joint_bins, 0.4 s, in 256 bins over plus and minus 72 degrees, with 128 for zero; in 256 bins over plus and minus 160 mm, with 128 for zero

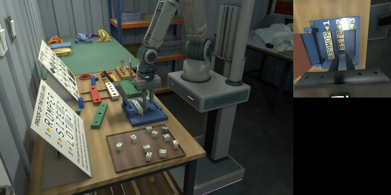R joints -35 22 -16 132 14 27 100, 403 126 71, 0 0 -100, -100 4 0, 21. Torso joints 479. Base. Camera 760 982 569, -34 -82 -46, -92 39 -1

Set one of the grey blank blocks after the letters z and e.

129 129 129 128 129 127 127 0 128 128 128 128
